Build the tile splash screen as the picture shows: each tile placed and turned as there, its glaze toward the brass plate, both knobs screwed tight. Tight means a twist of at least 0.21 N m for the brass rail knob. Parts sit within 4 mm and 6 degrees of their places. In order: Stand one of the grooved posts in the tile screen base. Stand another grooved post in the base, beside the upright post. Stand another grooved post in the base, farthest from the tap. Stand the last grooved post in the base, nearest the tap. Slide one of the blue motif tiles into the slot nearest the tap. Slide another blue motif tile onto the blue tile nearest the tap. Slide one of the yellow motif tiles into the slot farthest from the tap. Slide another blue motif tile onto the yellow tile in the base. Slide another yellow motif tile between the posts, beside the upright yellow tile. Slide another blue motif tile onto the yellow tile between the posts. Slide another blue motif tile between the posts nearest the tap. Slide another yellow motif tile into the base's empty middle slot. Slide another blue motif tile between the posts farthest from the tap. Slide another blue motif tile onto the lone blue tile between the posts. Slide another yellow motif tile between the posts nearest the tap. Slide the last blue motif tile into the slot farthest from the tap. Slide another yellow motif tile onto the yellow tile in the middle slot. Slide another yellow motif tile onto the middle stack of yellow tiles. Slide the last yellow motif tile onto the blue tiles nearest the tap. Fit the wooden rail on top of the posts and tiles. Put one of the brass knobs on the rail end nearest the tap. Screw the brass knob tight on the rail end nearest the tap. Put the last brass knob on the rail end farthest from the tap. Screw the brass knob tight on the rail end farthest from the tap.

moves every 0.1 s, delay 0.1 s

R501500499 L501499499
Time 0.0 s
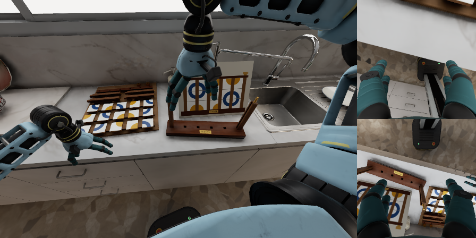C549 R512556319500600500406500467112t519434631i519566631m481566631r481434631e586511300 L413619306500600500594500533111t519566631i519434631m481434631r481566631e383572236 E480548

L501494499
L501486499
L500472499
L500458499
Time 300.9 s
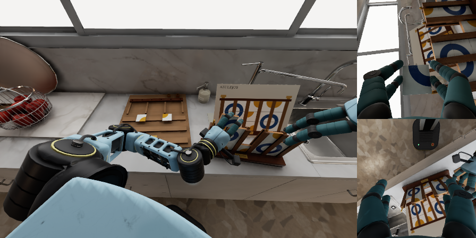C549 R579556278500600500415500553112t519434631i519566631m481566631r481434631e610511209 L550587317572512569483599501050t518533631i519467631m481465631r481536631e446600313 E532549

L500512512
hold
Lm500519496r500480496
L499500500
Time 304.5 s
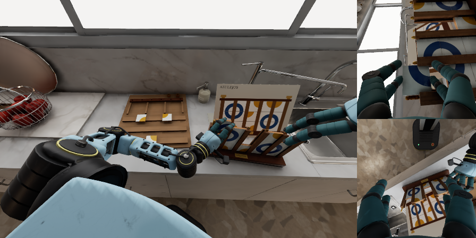C549 R579556278500600500415500553112t519434631i519566631m481566631r481434631e609511208 L550599322574505567493600501057t518537631i519464631m481465631r481535631e436600310 E532549

L499508497m500515497r500484497
L498504494m500514497r500485497
L498503492m500513498r500486498
L498503490m500512498r500488498
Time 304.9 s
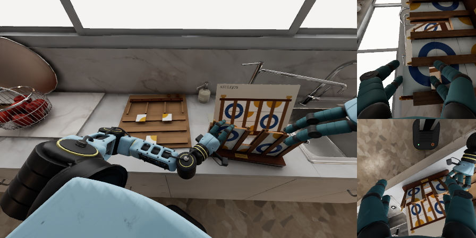C549 R579556278500600500415500553112t519434631i519566631m481566631r481434631e609511208 L550602322574505567493600501065t518541631i519459631m481464631r481536631e436601309 E532549

L497504488m500511499r500489498
L497503485m500511499r500490498
L496501480m500511499r500493499
L496497479m500495500r500503500
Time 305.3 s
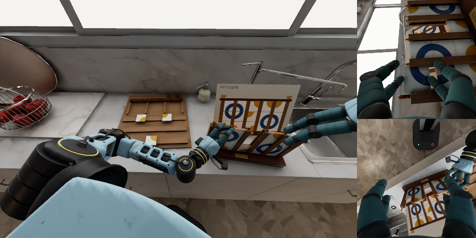C549 R579556278500600500415500553112t519434631i519566631m481566631r481434631e609511208 L549604319574505567492600501066t518541631i519459631m481469631r481530630e436602308 E532549

L497497484m500488501r500512501
L498498491m500487501r500513501
Lr500510501
Lm500495500
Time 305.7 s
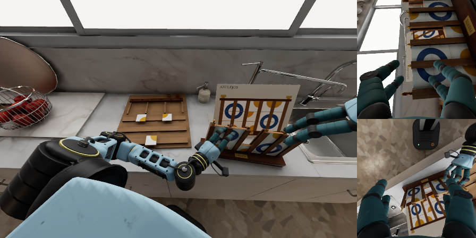C549 R579556278500600500415500553112t519434631i519566631m481566631r481434631e609511209 L548603314574505567492600501066t518541631i519459631m481463631r481536631e437604306 E532549

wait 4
L500500499
hold
hold
hold
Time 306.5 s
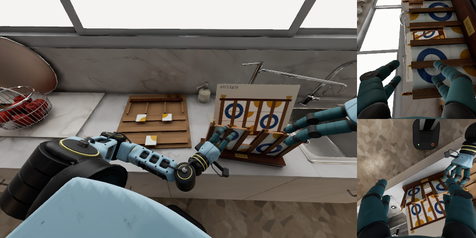C549 R579556278500600500415500553112t519434631i519566631m481566631r481434631e609511208 L548603314574505567493600501066t518541631i519459631m481459631r481541631e437604306 E532549

L489505498498498501500
L478512496496496502500
L464521492494492503500
L454529491492488505500e475499487
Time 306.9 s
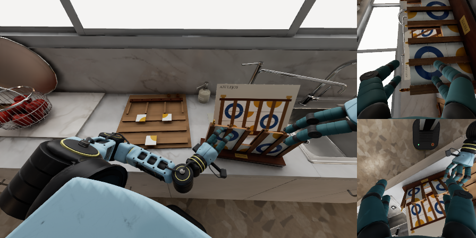C549 R579556278500600500415500553112t519434631i519566631m481566631r481434631e609511208 L545605313573508568491600498066t518541631i519459631m481459631r481541631e435604305 E532549

L446535502485484505500e472495489
L443538520478480505500e469487495
L446534544471480503500e466475505
L453528562466481500500e466463514
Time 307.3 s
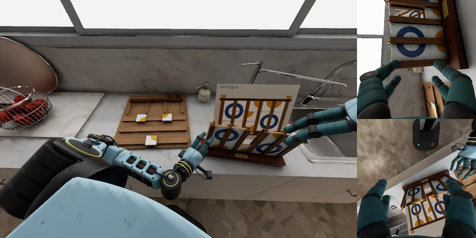C549 R579556278500600500415500553112t519434631i519566631m481566631r481434631e610511209 L529616316560523577488597480066t518541631i519459631m481459631r481541631e426602302 E532549

L459520575464484497500e465451521
L464513581462487495500e467442522
L466507584461490493500e469437519
L466503584460492492500e474438515
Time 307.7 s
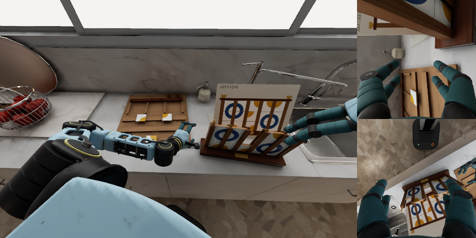C549 R579556278500600500415500553112t519434631i519566631m481566631r481434631e610511208 L516624339548552571495582443066t518541631i519459631m481458631r481541631e415589307 E532549

L464500582459494491500
L462497580458496490500
L458496574459499489500
L457496566461501488500
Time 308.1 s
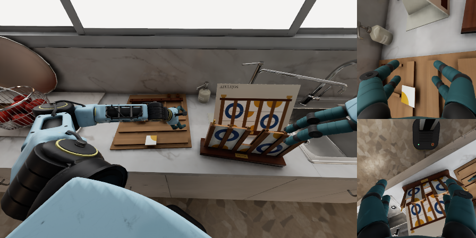C549 R579556278500600500415500553112t519434631i519566631m481566631r481434631e610511208 L505627364549575545505549413066t518541631i519459631m481458631r481541631e408571311 E532549

L458498550465503488500
L463502533470505489500
L472507516477505491500
L480512506483504494500
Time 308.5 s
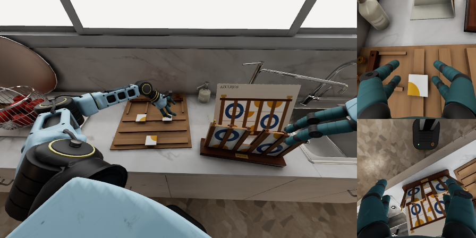C549 R579556278500600500415500553112t519434631i519566631m481566631r481434631e610511208 L491628380558580513506512401066t518541631i519459631m481458631r481541631e410569314 E532549

L488511500490502497500
L494507498495501499500
L498502498
hold
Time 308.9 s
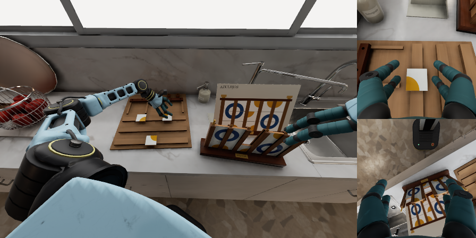C549 R579556278500600500415500553112t519434631i519566631m481566631r481434631e610511208 L487631380562579502503500400066t518541631i519459631m481458631r481541631e413572315 E532549

hold
L500499498500500500500
hold
L500503498
L500511499
L500519499
L500524499
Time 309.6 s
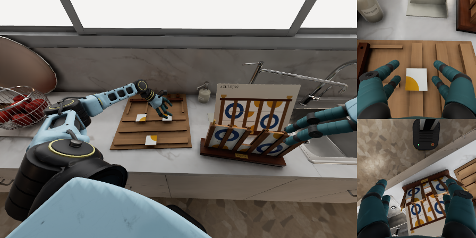C549 R579556278500600500415500553112t519434631i519566631m481566631r481434631e610511208 L487632380562579502503500400066t518541631i519459631m481458631r481541631e414573315 E532549

L500524499
L500521499
L500516498
hold
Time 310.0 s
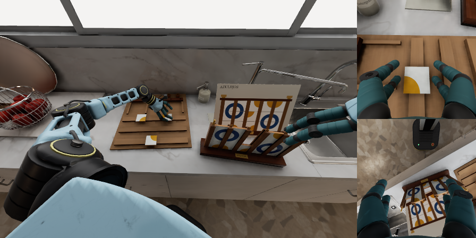C549 R579556278500600500415500553112t519434631i519566631m481566631r481434631e610511208 L487639380562579501503500400066t518541631i519459631m481458631r481541631e416576315 E532549

hold
hold
hold
hold
hold
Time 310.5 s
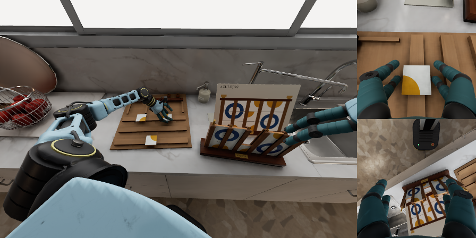C549 R579556278500600500415500553112t519434631i519566631m481566631r481434631e610511208 L487642380562579502503500400066t518541631i519459631m481458631r481541631e416577315 E532549

L501499499
hold
hold
L501498499
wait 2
L500499498
Lt500495500i500505500m500505500r500495500
hold
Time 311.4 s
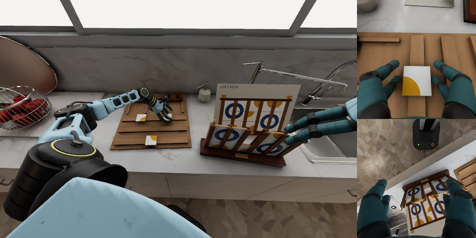C549 R579556278500600500415500553112t519434631i519566631m481566631r481434631e610511208 L488642381562579502503500400066t518541631i519459631m481458631r481541631e417577315 E532549

Lt500495500i500505500m500505500r500495500
Lt500496500i500505500m500505500r500495500
Lt500494499i500510499m500510499r500490499
Lt500485497i500524495m500524495r500476495
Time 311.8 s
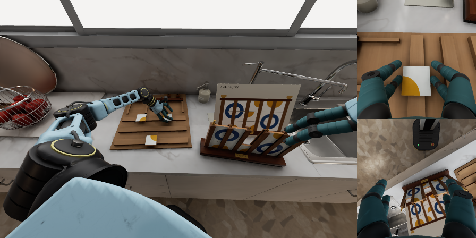C549 R579556278500600500415500553112t519434631i519566631m481566631r481434631e610511208 L488642380562579502503500400056t518536631i519463631m481462631r481537631e416577315 E532549

Lt500478494i500534489m500536489r500463489
Lt500504501i500494501m500503500r500498500
Lr500498500
hold
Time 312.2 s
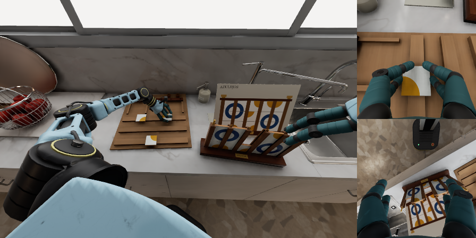C549 R579556278500600500415500553112t519434631i519566631m481566631r481434631e610511208 L488642380562579502503500400015t518519627i519488626m481464631r481535631e416577315 E532549

Lm500504500r500496500
L500494499m500505500
L500488499m500506500r500495500
L500480499r500494499
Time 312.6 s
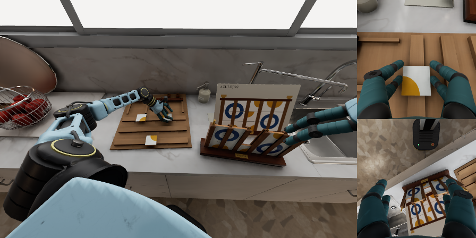C549 R579556278500600500415500553112t519434631i519566631m481566631r481434631e610511208 L488642380562579502503500400050t518533631i519467631m481463631r481536631e416577315 E532549

L500476498m500507499
L500480498r500493499
Lm500508499r500493499
Lr500492499
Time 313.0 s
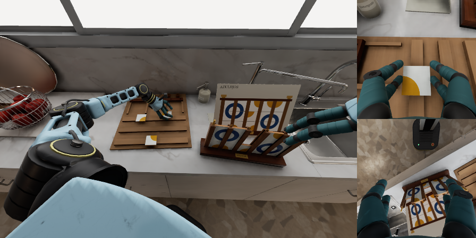C549 R579556278500600500415500553112t519434631i519566631m481566631r481434631e610511208 L487635380562579502503500400050t518533631i519467631m481464631r481536631e415574315 E532549

Lm500508499r500491499
Lm500509499
Lr500490499
L503497494
L509493484502500502500m500510499
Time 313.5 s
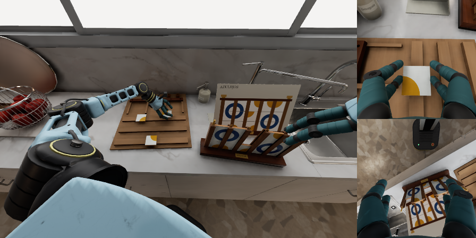C549 R579556278500600500415500553112t519434631i519566631m481566631r481434631e610511208 L488634380562579502503500400050t518533631i519467631m481464631r481536631e415574315 E532549

L516489471503500504500r500489499
L522485457504501507500m500511499
L527483443504501510500r500488499
L531482431505502513500
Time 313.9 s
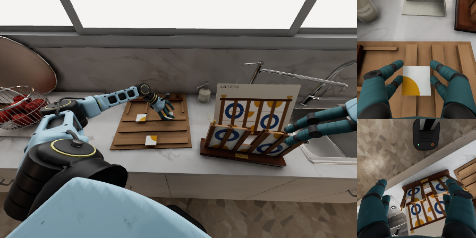C549 R579556278500600500415500553112t519434631i519566631m481566631r481434631e610511208 L490633375560580504503502400050t518533631i519467631m481464631r481536631e411571313 E532549

L534484422506503514500m500512498r500488499
L537486417507503515500m500513498r500487498
L539488416509504514500e516510510
L542490417511505514500m500513498
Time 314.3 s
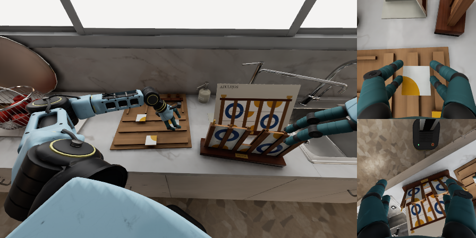C549 R579556278500600500415500553112t519434631i519566631m481566631r481434631e610511208 L500628355548587507500508400050t518533631i519467631m481464631r481536631e408567312 E532549

L545491419514507512500m500514498r500486498
L548493421517508510500
L553492424520510507500m500515498
L559491429525512503500r500485498e590548513
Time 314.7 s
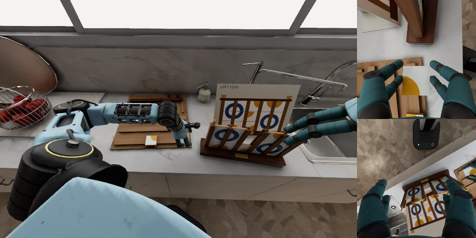C549 R579556278500600500415500553112t519434631i519566631m481566631r481434631e610511208 L514626326534592518491522403051t518534631i519467631m481464631r481535631e419576318 E532549

L565487437529514499500e598539507
L570481448534516493500m500516497e596526501
L572475461536516488500r500484497e587513497
L571469474537516484500e574502495
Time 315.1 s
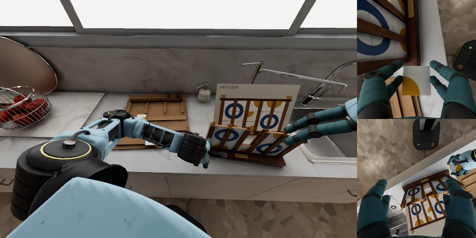C549 R579556278500600500415500553112t519434631i519566631m481566631r481434631e609511208 L534622306537584539478549416051t518534631i519467631m481465631r481536631e448590321 E532549

L569464487537515481500m500516497r500483497e560492497
L566458497537513479500m500517497e549486498
L564453506536511477500r500482497e541481500
L561449513535509476500e535478501
